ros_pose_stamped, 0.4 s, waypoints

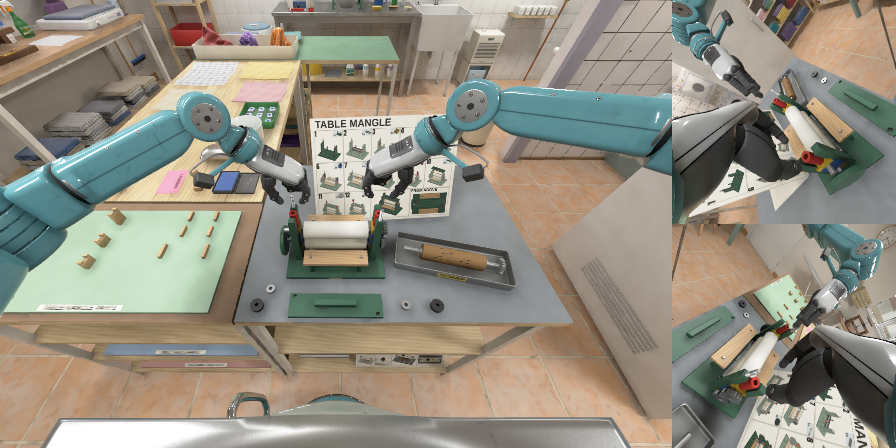R 501 -98 235, 17 0 -98, 3 100 0, 19, tips 15 23 124, 15 70 125, 6 44 74. L 502 97 216, 17 0 -99, 0 100 0, 19, tips 15 -23 124, 15 -71 125, 6 -43 74. Base. Head 0 50. Camera 116 0 594, 64 0 -77, 0 -100 0
right_pose: {position: {x: 0.5007, y: -0.0982, z: 0.2352}, orientation: {x: 0.014, y: 0.996, z: 0.001, w: 0.087}}
right_gripper: {position: 0.0191}
right_thumb: {thumb_x: 0.0154, thumb_y: 0.0229, thumb_z: 0.1242}
right_index: {index_x: 0.0152, index_y: 0.0704, index_z: 0.1254}
right_middle: {middle_x: 0.0063, middle_y: 0.0436, middle_z: 0.0740}
left_pose: {position: {x: 0.5021, y: 0.0974, z: 0.2161}, orientation: {x: -0.001, y: 0.996, z: 0.002, w: 0.086}}
left_gripper: {position: 0.0189}
left_thumb: {thumb_x: 0.0152, thumb_y: -0.0231, thumb_z: 0.1244}
left_index: {index_x: 0.0150, index_y: -0.0706, index_z: 0.1250}
left_middle: {middle_x: 0.0062, middle_y: -0.0434, middle_z: 0.0740}
base: {forward: 0.0000, left: 0.0000, turn_left: 0.000}
head: {pan: -0.001, tilt: 0.874}

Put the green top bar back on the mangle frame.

right_pose: {position: {x: 0.4704, y: -0.0783, z: 0.2405}, orientation: {x: 0.183, y: 0.981, z: 0.000, w: 0.068}}
right_gripper: {position: 0.0192}
right_thumb: {thumb_x: 0.0153, thumb_y: 0.0235, thumb_z: 0.1242}
right_index: {index_x: 0.0150, index_y: 0.0702, index_z: 0.1254}
right_middle: {middle_x: 0.0062, middle_y: 0.0438, middle_z: 0.0743}
left_pose: {position: {x: 0.4876, y: 0.1190, z: 0.2461}, orientation: {x: 0.003, y: 0.997, z: 0.001, w: 0.072}}
left_gripper: {position: 0.0194}
left_thumb: {thumb_x: 0.0153, thumb_y: -0.0232, thumb_z: 0.1244}
left_index: {index_x: 0.0148, index_y: -0.0706, index_z: 0.1250}
left_middle: {middle_x: 0.0062, middle_y: -0.0435, middle_z: 0.0742}
head: {pan: -0.003, tilt: 0.874}
